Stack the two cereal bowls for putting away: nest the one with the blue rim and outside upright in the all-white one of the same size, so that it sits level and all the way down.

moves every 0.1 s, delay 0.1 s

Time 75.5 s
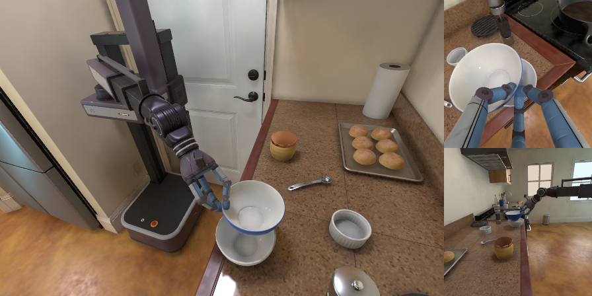C537 R492599322546568443413548487002t500489647i502502644m490508643e449558378

R488499484
hold
R497499496499501499500t501529479i490480487
hold
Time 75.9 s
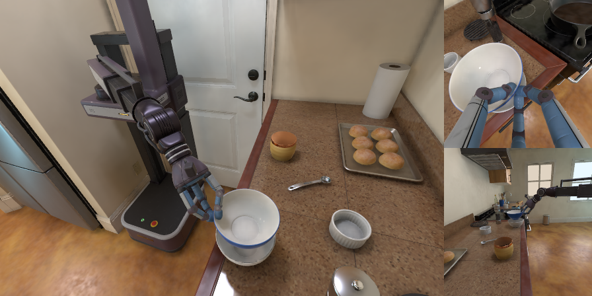C537 R489599317545568441413548489002t500489647i502502644m490508643e446558373

hold
hold
hold
hold
hold
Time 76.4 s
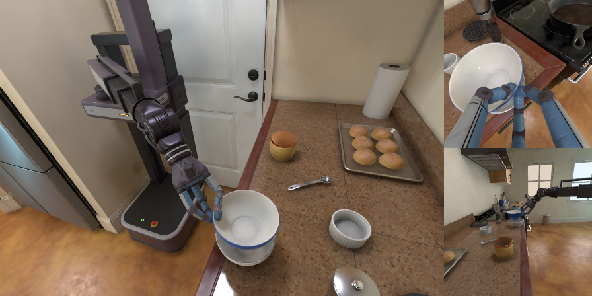C537 R489600316544567441413548489002t500489647i501502644m490508643e446558373

R499502501
R499510501e500510500
R499520501e500520500
R500529500e501527499
R500532500e501531499
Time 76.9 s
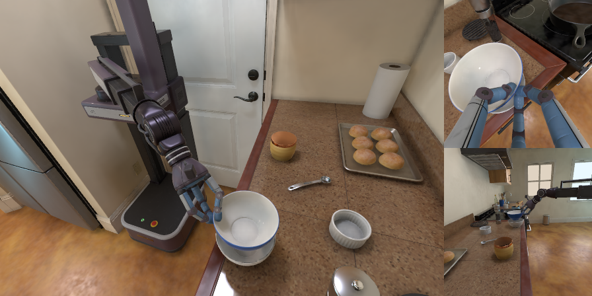C537 R488602316544567441413548489002t500489647i501502644m490508643e446560373

R500529500e500530500
R500521501500500499500e500522500
hold
hold
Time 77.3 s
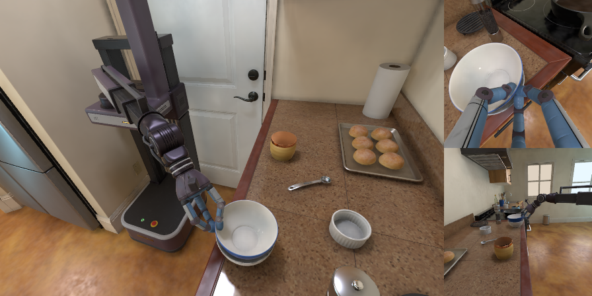C537 R489611316544567441413548490002t500489647i501502644m490508643e446569373

R499500500
hold
hold
R500499500500500500500t501522486i492486491m504487495
R500498500499500499500t500507497i498496498m501496499
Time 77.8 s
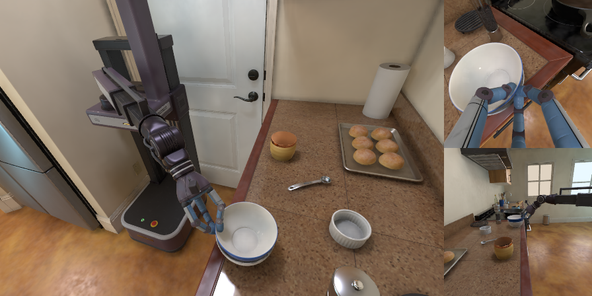C537 R488612316544567441413548490002t500489647i501502644m490508643e446570373

R500497501t500499500i501500500m499500500
R499495501498500498500t500499500i501501500m499500500
R498494501498500498500t500498499i502501500m498500500
R498493500497500497500t500498499i502501500m498500500
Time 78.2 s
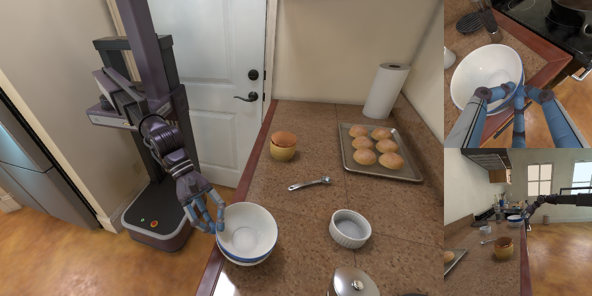C537 R489611316545566440413549489006t500486647i503504644m488509644e446570373

R497492500496500497500t500493499i509504500m494502500
R495491501495500496500t500488500i517508502m486506501
R491489502494500496500t500485500i521511502m480510500
R487486505493500495500t500484500i521511502m477512500
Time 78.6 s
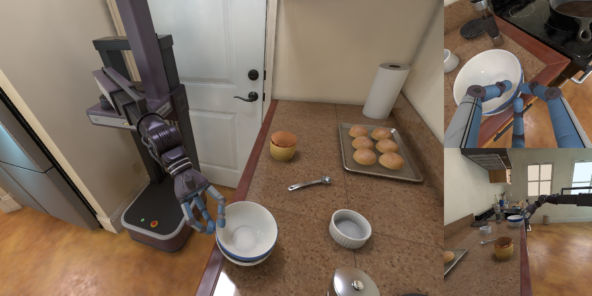C537 R487608317547562437415551487035t500474647i517511646m474515646e444570375

R481483509492500494500t500487500i516509501m486508501
R475481515491500493500m496503501
R470480522491500493500t500496500i505503500m503499501
R467481528492500493500m504497500
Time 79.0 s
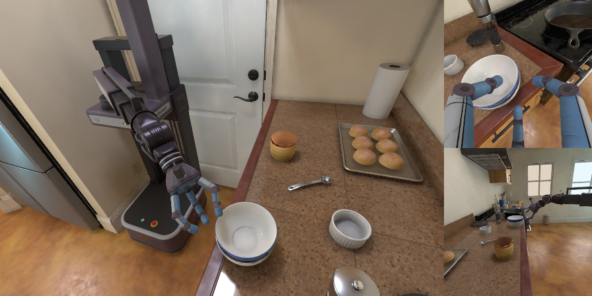C537 R481603320551553432418555482064t500461647i533519647m462522647e436570382

R468484531493500495500m504497500
R470488531495500496500
R475492527
R481495522498500498500
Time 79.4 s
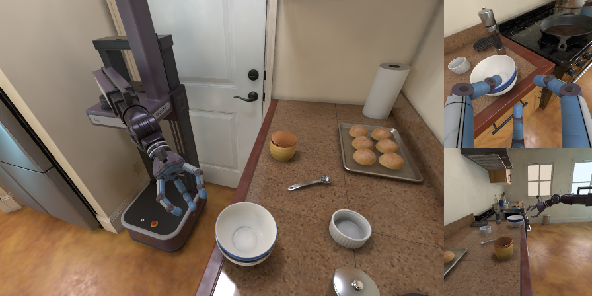C537 R473599328553547429421557479063t500461647i533520647m465520647e428570391

R488497514
hold
hold
hold
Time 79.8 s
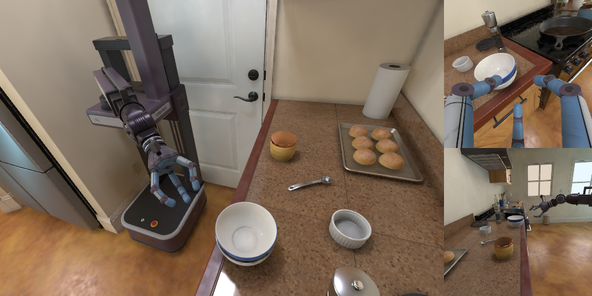C537 R470598333554545429422558478062t500461647i533520647m466520647e423570397

hold
hold
hold
hold
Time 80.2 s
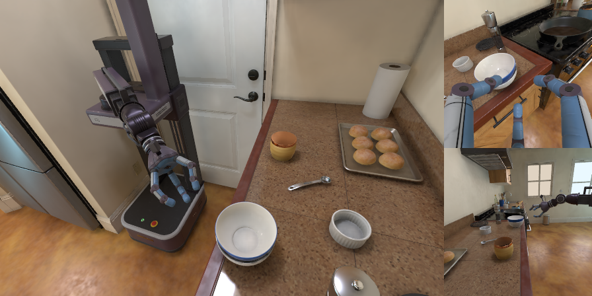C537 R470598333554545429422558478062t500461647i533520647m466520647e422570397

hold
hold
hold
hold
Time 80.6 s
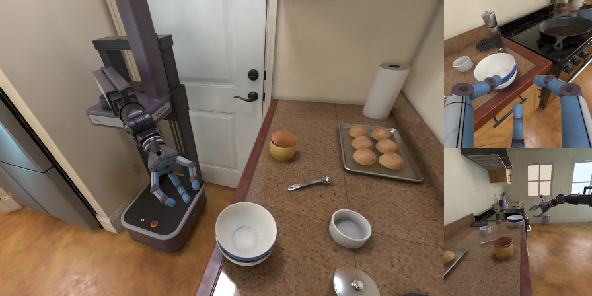C537 R470598333554545429422558478062t500461647i533520647m466520647e422570397

done
